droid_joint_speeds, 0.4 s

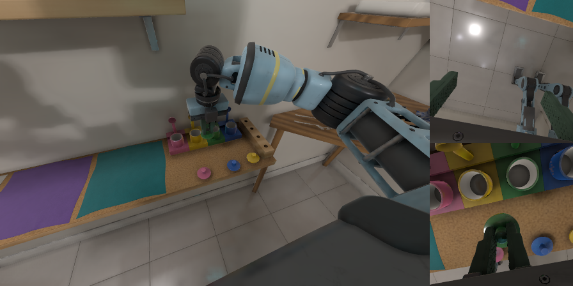R joints 125 29 -82 90 -94 95 -118, 584 -133 121, 10 1 -99, -2 -100 -1, 15. L joints 29 113 30 128 122 -93 46, 353 352 240, 0 0 -100, 0 -100 0, 110. Torso joints 290. Base. Head -20 46. Camera 225 -28 442, 65 -24 -72, -35 -94 0

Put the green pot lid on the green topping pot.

[-0.01, -0.04, -0.01, -0.56, -0.06, -0.07, -0.52, 1.00, 0.00, 0.00, 0.00, 0.00, 0.00, 0.00, 0.00, 0.00, 0.000, 0.000, 0.000, 0.000, 0.00, 0.00]
